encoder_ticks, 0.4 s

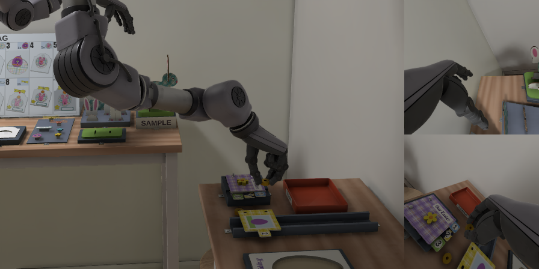R joints -22 26 94 4 -39 38, 347 -461 79, 0 1 -100, 92 -38 -1, 13, tips 15 33 124, 22 61 125, 5 61 125, -12 43 56, -28 40 51. L joints 23 23 88 24 -74 -1, 593 425 282, 0 0 -100, -100 0 0, 96, tips 15 12 123, 26 -105 124, 5 -106 125, -16 -106 122, -40 -102 103. Torso joints 731. Base. Camera -656 -1325 609, 65 69 -31, 73 -68 0
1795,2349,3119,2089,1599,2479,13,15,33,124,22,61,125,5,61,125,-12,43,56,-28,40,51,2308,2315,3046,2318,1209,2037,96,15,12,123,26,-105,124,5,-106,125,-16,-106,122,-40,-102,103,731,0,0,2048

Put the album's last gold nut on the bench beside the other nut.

1836,2286,3003,1915,1604,2688,0,16,43,121,22,55,123,5,54,123,-12,43,56,-27,40,51,2308,2314,3046,2317,1209,2037,96,15,12,123,26,-105,124,5,-106,125,-16,-106,122,-40,-102,103,731,0,0,2048
